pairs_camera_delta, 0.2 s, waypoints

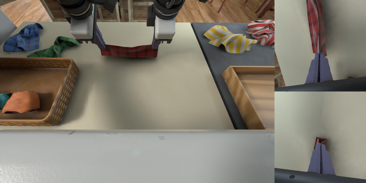R 72 -187 437, 0 11 99, -1 99 -11, 2. L -142 -187 437, 0 11 99, 0 99 -11, 2. Base. Head 0 60. Camera 1145, 0 -50 -87

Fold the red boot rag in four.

R: position x=+0 y=+34 z=+6 rotation rx=+4.5 ry=+0.0 rz=+0.0 grip=-2 | L: position x=+0 y=+34 z=+6 rotation rx=+4.5 ry=+0.0 rz=+0.0 grip=-2 | base forward=+0 left=+0 turn_left=+0.0
